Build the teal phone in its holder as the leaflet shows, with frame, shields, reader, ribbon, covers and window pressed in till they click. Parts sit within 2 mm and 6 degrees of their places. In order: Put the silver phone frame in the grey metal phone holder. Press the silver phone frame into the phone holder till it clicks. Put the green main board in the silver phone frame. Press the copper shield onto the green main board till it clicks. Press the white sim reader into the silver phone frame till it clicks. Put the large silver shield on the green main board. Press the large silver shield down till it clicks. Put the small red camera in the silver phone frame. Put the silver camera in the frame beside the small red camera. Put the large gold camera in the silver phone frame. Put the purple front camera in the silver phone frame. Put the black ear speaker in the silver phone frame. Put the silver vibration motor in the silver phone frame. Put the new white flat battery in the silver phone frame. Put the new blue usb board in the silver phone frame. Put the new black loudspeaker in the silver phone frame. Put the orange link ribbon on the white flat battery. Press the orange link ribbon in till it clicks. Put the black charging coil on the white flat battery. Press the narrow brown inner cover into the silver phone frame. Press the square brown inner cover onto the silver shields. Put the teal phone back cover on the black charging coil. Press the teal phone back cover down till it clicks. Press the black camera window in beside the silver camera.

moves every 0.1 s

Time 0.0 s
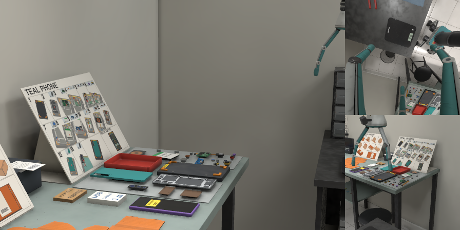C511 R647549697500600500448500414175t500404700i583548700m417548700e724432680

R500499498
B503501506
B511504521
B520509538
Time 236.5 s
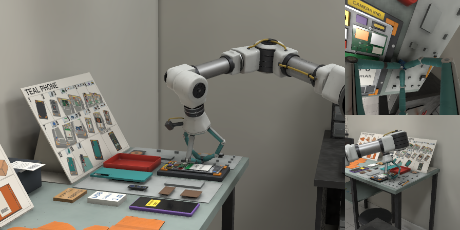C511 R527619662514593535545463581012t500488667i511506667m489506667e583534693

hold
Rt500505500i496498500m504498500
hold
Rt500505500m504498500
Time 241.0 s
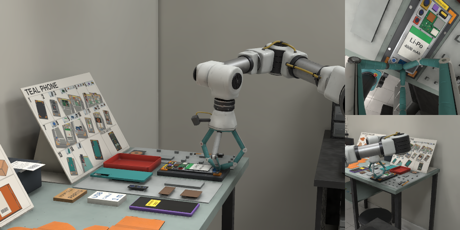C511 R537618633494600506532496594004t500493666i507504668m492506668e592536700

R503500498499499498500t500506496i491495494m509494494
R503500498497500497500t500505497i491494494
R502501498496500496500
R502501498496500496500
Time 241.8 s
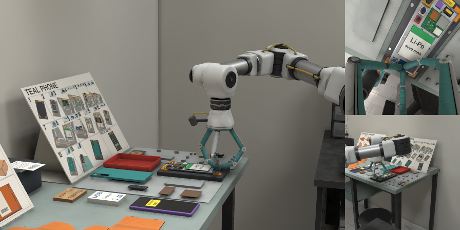C511 R537618633500600500532500595004t500493666i507504667m493506667e594538701

Rt500499500i500501500m500501500
Ri501501500m499501500
R501499499t500497500i502501500m498501500
Ri502501500m497501500
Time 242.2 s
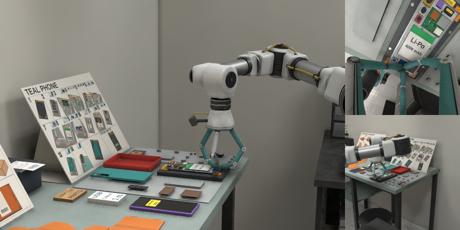C511 R537618632500600500532500595006t500492666i508505667m492506667e594538701

Rm499501500
hold
hold
R500497499
R500495499t500499500m500499500
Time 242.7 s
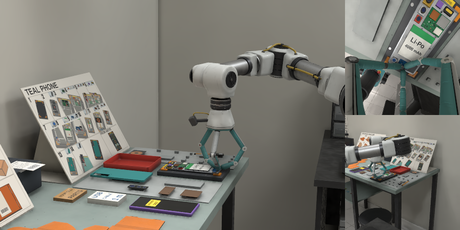C511 R537618633500600500532500595009t500490666i510506667m491507667e594538701

R500492499t500499501m499499500
R501491499t500499501
R501491499t500499501
R501492500
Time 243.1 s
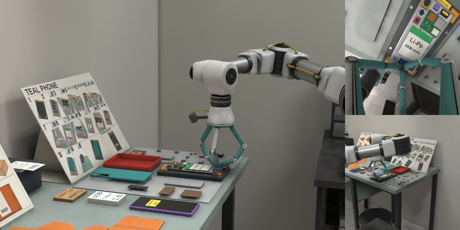C511 R537616633499600500532500595010t500489667i510506667m490506667e594538701

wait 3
Rm500499500
hold
hold
R501498505t500494500i505503500m495503500
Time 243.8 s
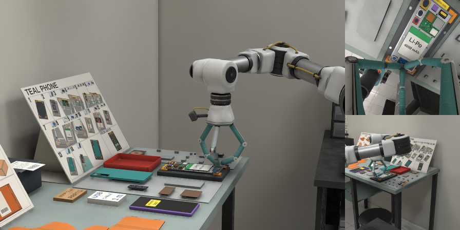C511 R537615633499600500532500595010t500489667i510506667m490506667e594537701

R501498513500499500500t500490500i508505500m492505500
R502498527t500492500
R503498540500498500500i504502500e532506516
R504498552500497500500e541507519
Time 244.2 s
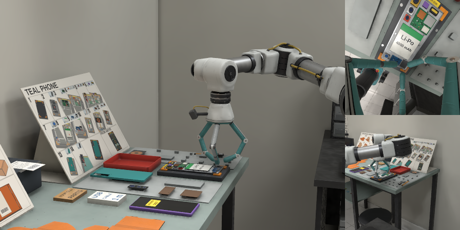C511 R538614640500600500531500595028t500479667i517511667m482510667e600538704

R505498561
R505497566500497500500
R506497568501497500500
R505498565501497500500
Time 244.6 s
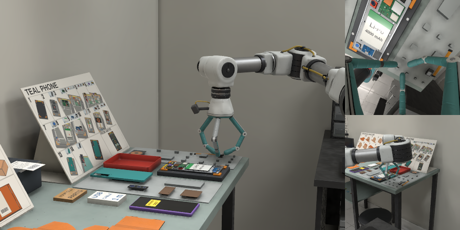C511 R540614661499600499528501596029t500479667i518510667m482511667e616542709

R505498559501497500500
R504499549e527506506
R503500537
R502501523501499500500
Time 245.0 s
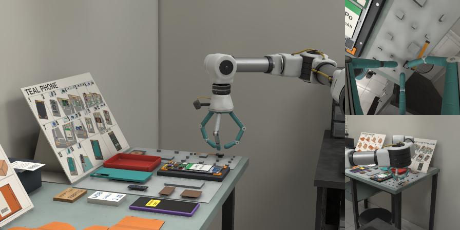C511 R542614678499600499525501597029t500479667i518510667m482511667e626544711

R502502511
R501502503
hold
hold
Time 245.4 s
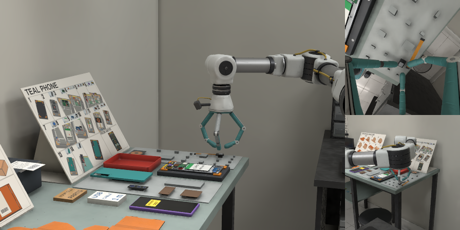C511 R543615681500600500525500597029t500479667i518510667m482511667e627545711

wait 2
R501500499
R500501499
R501503499
R500505499
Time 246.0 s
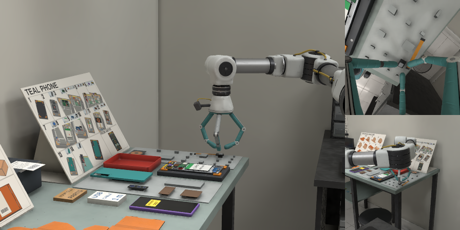C511 R543616682500600500525500597029t500479667i518510667m482511667e627545711

R501508499
R501509499
R501508499
R501505499
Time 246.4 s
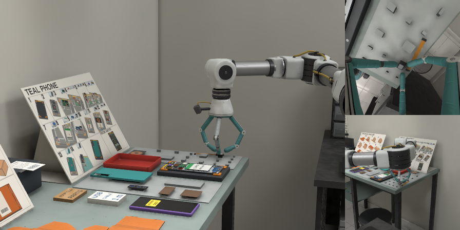C511 R543619682500600500525500597029t500479667i518510667m482511667e627546711

R501503499
hold
hold
Rt500503500i498499500m502499500
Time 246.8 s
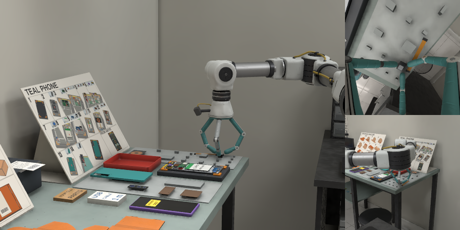C511 R543620682500600500525500597029t500479667i518510667m482511667e627546711

Rt500505500i496498500m504498500
hold
Rt500505500i496497500m504498500
Rt500505500i500499500m504497500
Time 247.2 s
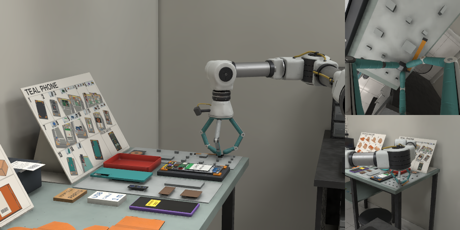C511 R543620682500600500525500597020t500485667i515509668m485509667e627546711

Rt500501499i498498499m502498499
R500499499t500503497i494497496m505497496
Ri493496496m506496496
Rt500506497i492496496m508496496
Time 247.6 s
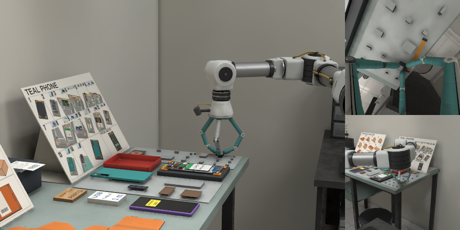C511 R543620682500600500525500597019t500486666i515508667m485508667e627546711

Ri491496496
Rm509496496
hold
hold
R501495498
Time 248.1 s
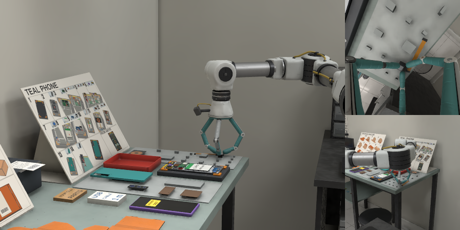C511 R543620682500600500525500597019t500486666i514508667m485508667e627546711

R501490498
R500485495
R500482490
R499485476500501499500
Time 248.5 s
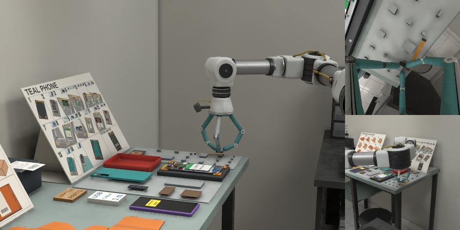C511 R542616681499600500525500597019t500486666i514508667m485508667e626545711

R498489461500502499500e479491495
R497494445500503500500e472490493
R496496434500503500500e464489490
R496498428500504500500e458489487
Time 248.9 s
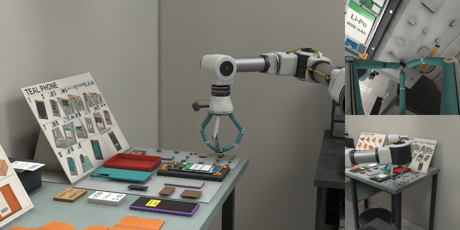C511 R541614669500600500527500596019t500486666i514508667m485508667e618542710

R496499428500504500500
R496500436
R497501448499503500500
R499501465
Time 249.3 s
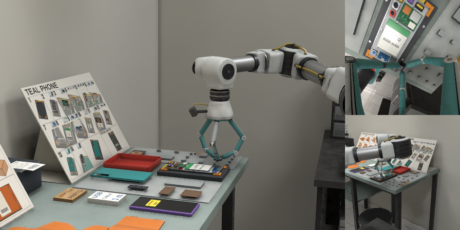C511 R538614645500600501531499595019t500486666i514508667m485508667e603538705

R500502481
R501502491
hold
R501501498
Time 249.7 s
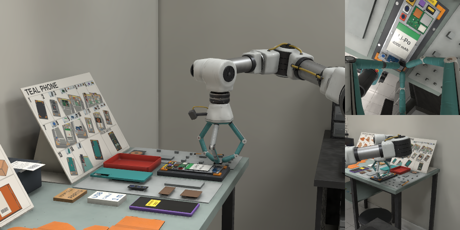C511 R538615640500600500532500595019t500486666i514508667m485508667e600538704

hold
hold
R500499499
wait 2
R501499499502500498500
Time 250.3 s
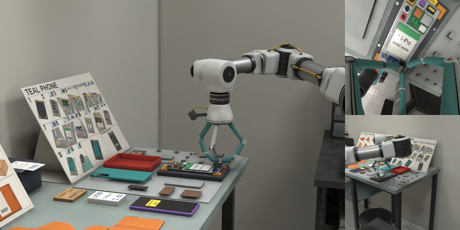C511 R537615640500600499532500595019t500486666i514508667m485508667e600539704

R501500500504500496500
R501502500505500494500
R501503500506500494500
R502504499
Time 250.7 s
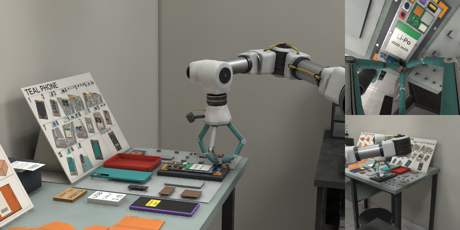C511 R538616641506600504532495595019t500486666i514508667m485508667e596538702

R502503499
R501503499501500499500
R500502499
R499501498
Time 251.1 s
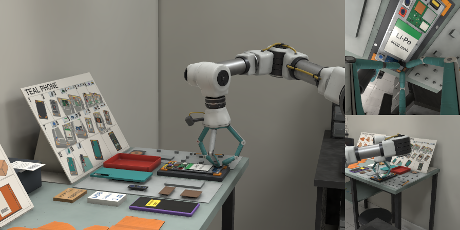C511 R538617641508600506532492594019t500486666i514508667m485508667e594538701

R498500497t500505498i492495496m510496495
R497500496t500506498i491494495m511495494
R497500496t500505499i492495496m510496495
R498499497499500501500t500505498i491494495
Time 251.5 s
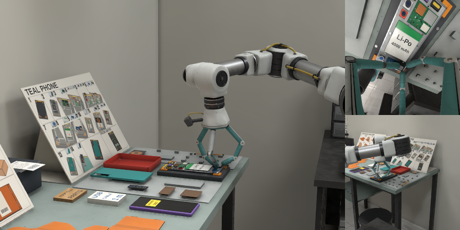C511 R538617641508600506532492595019t500486667i514509667m485509668e593538700

R498500499499500502500t500506497i490493495m512495493
R498500499497500504500t500507496i489492494m513494492
R499501499496500505500m514493492
R500501499496500506500
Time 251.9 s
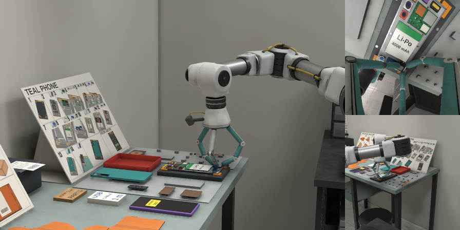C511 R537618640505600504532495595019t500487667i514509667m485509668e595539702

R500501499497500505500
R500500499498500503500
Rt500505498i491494496m510495495
R500499499t500502500i497498499m504498499
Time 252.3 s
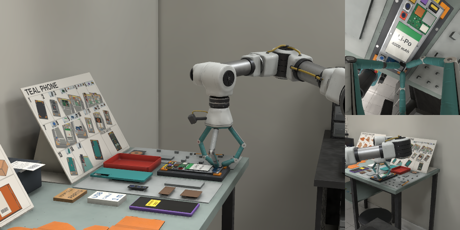C511 R537618640500600500532500595019t500487667i514509667m485509668e599540703

Rt500499500i500501500m500500501
Rt500498500i501501500m499501500
Rt500497500i502501500m498501500
Rt500497500i503501500m497502500
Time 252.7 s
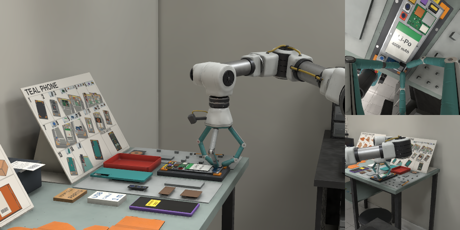C511 R537618640500600500532500595022t500485667i515510668m484510668e599540703

Rt500498500
Rt500497500i501500500
Rt500498500
R501497499e503497501
R501495499
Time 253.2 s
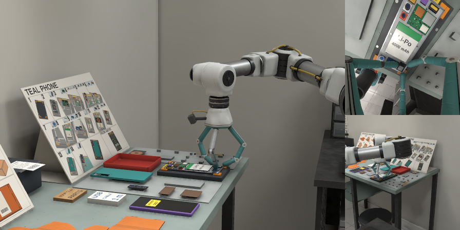C511 R537618640500600500532500595027t500481667i517510668m482511668e599540703

R501492499m501499500
R501491499
R501491500
R501492499t500499501
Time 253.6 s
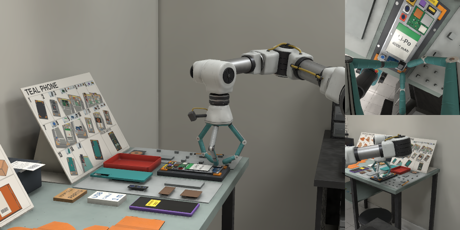C511 R537616640500600500532500595026t500481667i517510668m483510668e599538703

R501494499
hold
hold
hold
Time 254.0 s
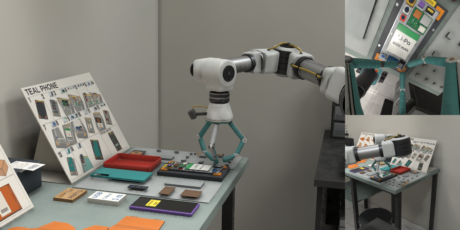C511 R537614640500600500532500595027t500480668i517510668m483510668e599538703

R501493499
R501486499
R501478499
R501472499
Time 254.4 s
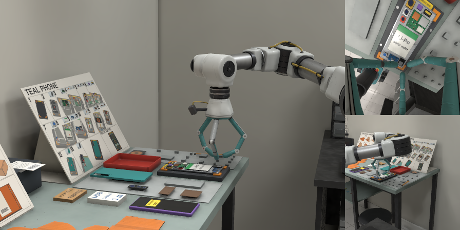C511 R537610641500600500532500595027t500480668i517510668m483510668e600537703

R501472499
R501476498
hold
R500491498
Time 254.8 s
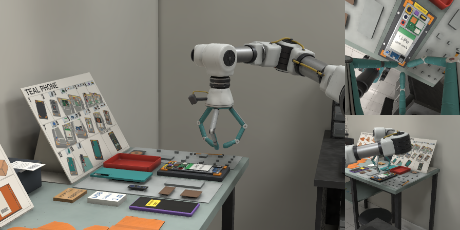C511 R537603640500600500532500595027t500480668i517510668m483510668e600534703

hold
R501498499
R501499499
hold
Rt500497503i502501503m498501503
Rt500480518i516509518m485509518
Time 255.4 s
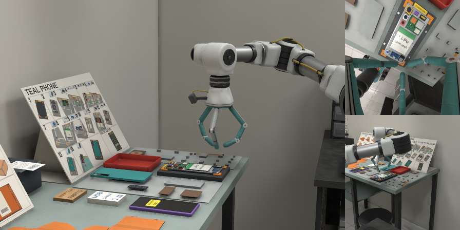C511 R537603640500600500532500595030t500478670i518511670m481511670e600534703

Rt500453530i540523530m460523530
Rt500437526i550529527m450529527
Rt500449512i542524513m458524513
Ri527515502m472516501
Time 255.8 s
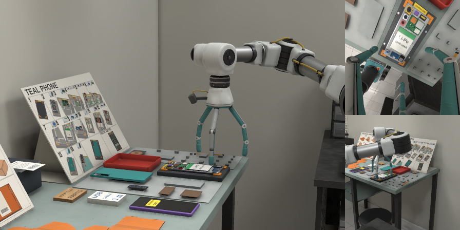C511 R537603640500600500532500595161t500409700i574543700m426543701e600534703

Rt500490499i514508499
hold
hold
R500499502t500506500i494497500m506497500
R500499506499499500500t500512500i489494500m511494500
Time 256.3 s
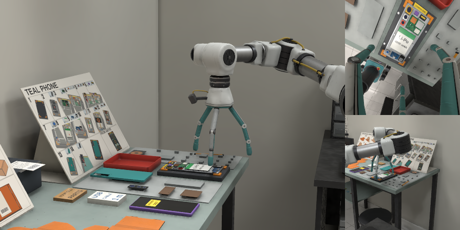C511 R537603641500600500532500595175t500405699i582548700m418547699e600534703

R499500514499498500500t500512500i490494500m510494500
R498500521498497500500t500512500i491494500m510494500
R496501528498497501500t500512500i490494500m510494500e521507510
R495501533498496501500t500512500i490494500m510494500
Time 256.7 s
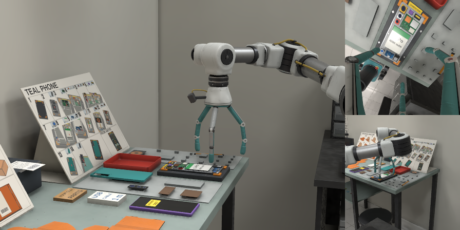C511 R537603647500600498529502596143t500423700i568539700m433539700e605536705

R495501538498495501500t500512500i490494500m510494500
R495501541497495501500t500501500i498499500m502499500
R494502544497494501500t500505501i493496501m507496501
R494501544497494501500t500502500i498499500m502499500
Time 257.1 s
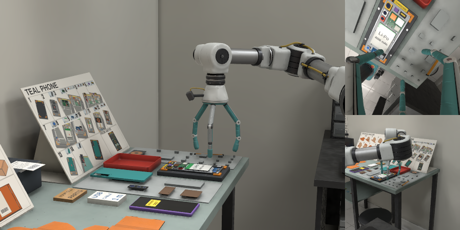C511 R535604660499600495524505597126t500431700i560535700m440534700e613539708

R494502543497495501500t500504500i497498500m504498500
R495502541498495501500t500499499i501501499m499500499
R495501538498495501500t500506500i492495500m508495500
R496501533498496501500t500502500i499499500m501499500
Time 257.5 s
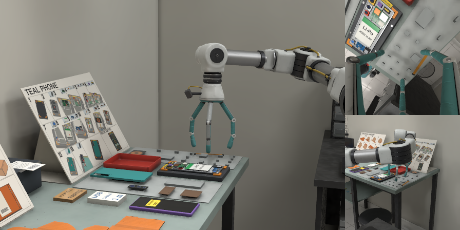C511 R534605673498600491518509598117t500435699i556533700m445532699e619542710

R497501526499497500500t500504500i495497500m505497500e507502502
R498502519499498500500t500498500i502502500m497502500
R499502512
R500502505i502501500
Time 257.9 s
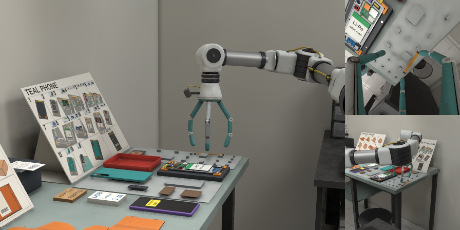C511 R533606681499599489515511598113t500437700i554532700m446531700e621543710

R500502501
hold
hold
hold
